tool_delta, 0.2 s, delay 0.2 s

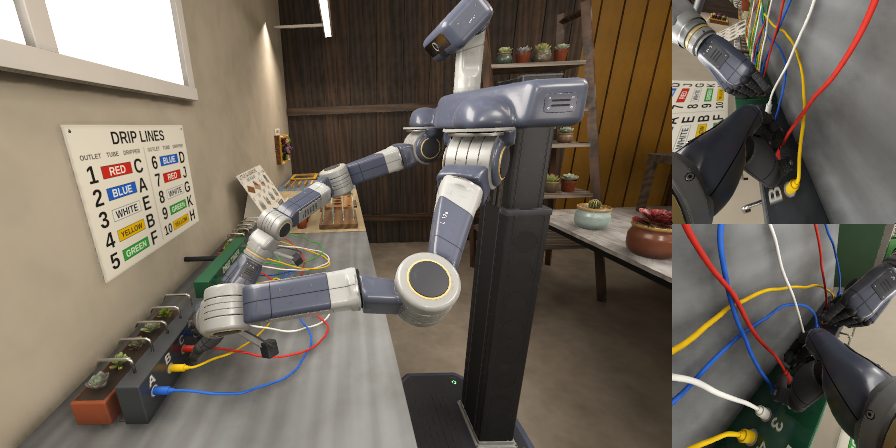R -293 423 705, -66 71 24, -2 30 -95, 10, tips 17 29 107, 18 65 108, 6 44 73, -10 40 65, -22 39 59. L -301 425 534, -67 74 1, -2 0 -100, 0, tips 19 -36 106, 19 -53 108, 6 -45 63, -10 -42 56, -22 -42 51. Base. Camera 458, -1 30 95, 100 4 0

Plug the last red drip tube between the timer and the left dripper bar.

R501499499500500500499t500500500i500499500m500500500r500500501l501500500 L497502501499500500501t499493497i501506496m500500502r500499502l501500501 B500500500
